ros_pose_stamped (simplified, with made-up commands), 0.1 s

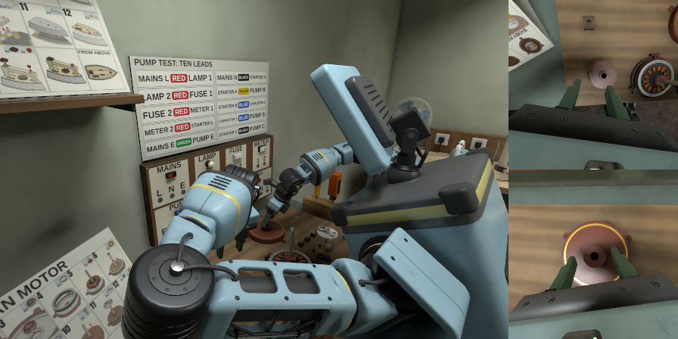R 597 -120 85, 42 10 -90, 26 -97 1, 63. L 422 251 220, 25 -7 -97, -26 -97 0, 45. Base. Camera -31 664 651, 63 -70 -33, -74 -67 1
right_pose: {position: {x: 0.5972, y: -0.1198, z: 0.0846}, orientation: {x: -0.967, y: -0.128, z: -0.220, w: 0.025}}
right_gripper: {position: 0.0632}
left_pose: {position: {x: 0.4218, y: 0.2515, z: 0.2196}, orientation: {x: 0.983, y: -0.130, z: 0.127, w: 0.017}}
left_gripper: {position: 0.0454}
base: {forward: 0.0000, left: 0.0000, turn_left: 0.000}

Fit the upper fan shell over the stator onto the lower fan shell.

right_pose: {position: {x: 0.5986, y: -0.1187, z: 0.0744}, orientation: {x: -0.967, y: -0.128, z: -0.220, w: 0.024}}
left_pose: {position: {x: 0.4220, y: 0.2515, z: 0.2195}, orientation: {x: 0.983, y: -0.130, z: 0.127, w: 0.017}}
